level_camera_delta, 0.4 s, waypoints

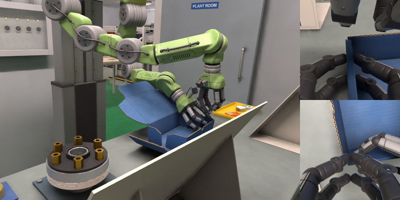R 248 271 875, 10 99 11, -71 -1 71, 0, tips 18 -6 148, 18 7 148, -18 8 147, -18 -6 147. L 240 349 908, 64 57 -52, -67 7 -74, 6, tips 19 11 144, 18 -11 144, -18 -8 144, -18 14 145. Base. Camera 1269, 1 27 96, 100 -5 0

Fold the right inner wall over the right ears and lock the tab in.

R518509525504509500501t500505498i500492497m500493498r500506498 L501502500499500498495t500498499i500506498m500502499r500491497
